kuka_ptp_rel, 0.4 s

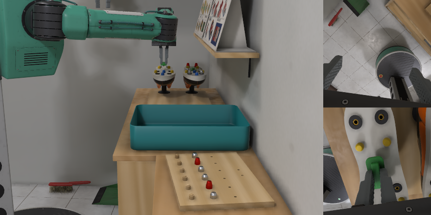R joints 86 11 -81 71 -96 96 3, 676 0 185, -1 0 -100, 83 -56 -1, 11. L joints 143 53 -125 94 120 -98 34, 552 373 437, 0 0 -100, 0 -100 0, 110. Torso joints 607. Base. Camera -349 -1545 431, 53 81 -24, 84 -55 0

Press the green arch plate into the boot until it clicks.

R: PTP_REL {A1 -0.08, A2 0.20, A3 -0.05, A4 0.11, A5 -0.02, A6 -0.10, A7 -0.09}
R: GRIP(0.5)
L: PTP_REL {A1 -0.01, A2 -0.05, A3 0.01, A4 -0.02, A5 0.02, A6 0.00, A7 0.02}
